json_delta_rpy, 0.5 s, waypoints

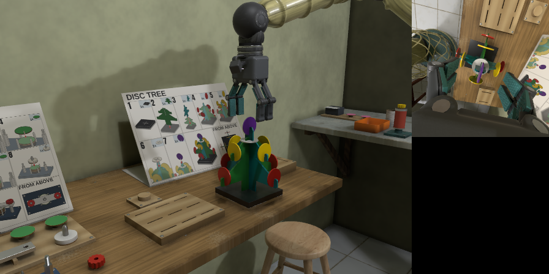R 624 112 231, -1 1 -100, 98 -17 -1, 90. Camera 102 863 411, 65 -72 -25, -75 -67 -2

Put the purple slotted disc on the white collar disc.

{"arm": {"position": {"x": 0.0, "y": 0.0, "z": 80.5}}}
